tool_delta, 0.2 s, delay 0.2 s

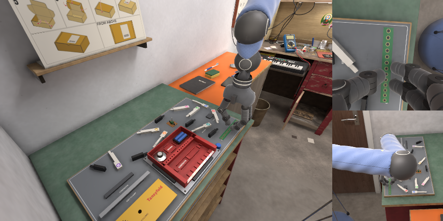R 252 468 517, 1 100 0, 73 -1 -68, 5, tips 0 -15 177, 15 13 178, -15 13 178. Camera 524, -3 60 80, 100 4 0

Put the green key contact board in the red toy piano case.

R501499509500500500499t500500500i500500500m500500500
